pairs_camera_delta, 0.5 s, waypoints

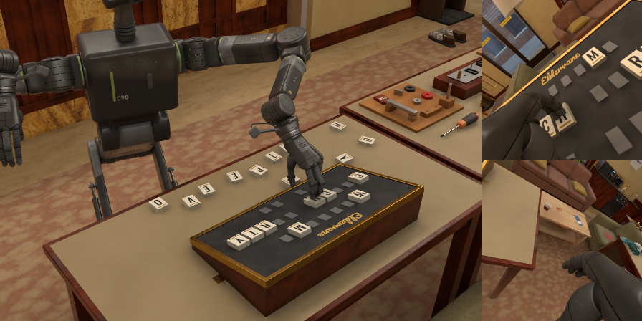R -569 -31 1457, 0 83 56, 22 54 -81, 96, tips 15 -12 123, 21 106 124, 4 106 125, -13 107 122, -28 104 102. L 169 74 1528, 8 88 46, -62 -32 72, 67, tips 15 -5 124, 24 -87 125, 6 -87 125, -10 -41 64, -21 -39 58. Base. Camera 996, 0 -83 -55

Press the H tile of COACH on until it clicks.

R: position x=-2 y=-2 z=+2 rotation rx=-0.1 ry=+0.1 rz=-0.1 | L: position x=+1 y=+23 z=+13 rotation rx=+0.1 ry=+0.0 rz=+0.0 grip=-1 thumb thumb_x=+0 thumb_y=-1 thumb_z=+0 index index_x=+0 index_y=+0 index_z=+0 middle middle_x=+0 middle_y=+0 middle_z=+0 ring ring_x=+0 ring_y=+0 ring_z=+1 little little_x=+0 little_y=+0 little_z=+1 | base forward=+0 left=+0 turn_left=+0.0
